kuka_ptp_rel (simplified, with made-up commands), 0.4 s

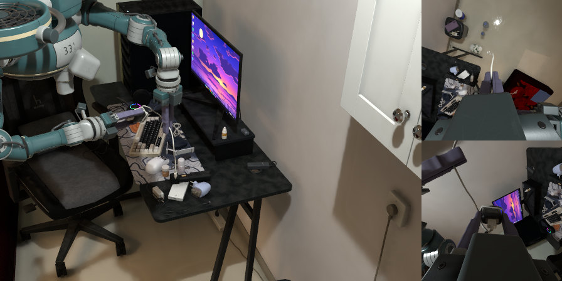R joints 21 37 -68 110 -90 3 -116, 294 76 1283, 38 92 -14, -52 8 -85, 41. L joints 81 6 -81 56 79 -93 30, 416 49 1287, -3 0 -100, -33 -94 1, 3. Torso joints 930. Camera 1054 -1220 2156, -31 78 -54, 92 38 3

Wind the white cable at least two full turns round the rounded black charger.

R: PTP_REL {A1 -8.51, A2 -3.74, A3 10.84, A4 0.35, A5 -6.25, A6 8.07, A7 43.52}
R: GRIP(32.0)
L: PTP_REL {A1 2.41, A2 -1.26, A3 0.78, A4 -2.42, A5 -0.48, A6 0.23, A7 -1.55}
L: GRIP(6.3)
